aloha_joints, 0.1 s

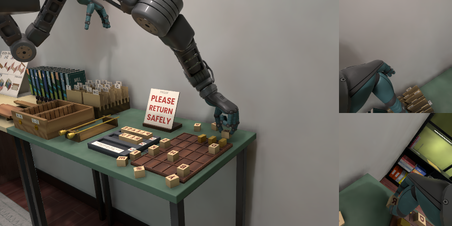R joints 33 55 -70 75 28 -72 125, 457 -525 845, 0 0 -100, 7 -100 0, 13, tips 15 27 124, 15 66 125, 7 43 70, -10 41 62. L joints 25 13 -28 132 6 -114 33, 458 117 1211, 0 0 -100, -100 0 0, 96, tips 15 12 123, 21 -106 124, 4 -106 125, -13 -107 122. Torso joints 548. Camera -414 -1000 1235, 73 61 -31, 63 -78 -6
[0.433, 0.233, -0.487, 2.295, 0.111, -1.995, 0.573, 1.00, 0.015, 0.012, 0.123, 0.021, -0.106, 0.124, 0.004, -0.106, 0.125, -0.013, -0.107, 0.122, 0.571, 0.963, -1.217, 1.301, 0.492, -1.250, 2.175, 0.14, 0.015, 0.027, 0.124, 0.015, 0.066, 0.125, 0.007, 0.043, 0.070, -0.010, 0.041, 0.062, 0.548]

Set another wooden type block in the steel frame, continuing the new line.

[0.432, 0.234, -0.487, 2.296, 0.111, -1.995, 0.573, 1.00, 0.015, 0.012, 0.123, 0.021, -0.106, 0.124, 0.004, -0.106, 0.125, -0.013, -0.107, 0.122, 0.564, 1.028, -1.210, 1.426, 0.488, -1.287, 2.171, 0.00, 0.016, 0.037, 0.121, 0.017, 0.055, 0.122, 0.007, 0.043, 0.067, -0.010, 0.041, 0.059, 0.548]
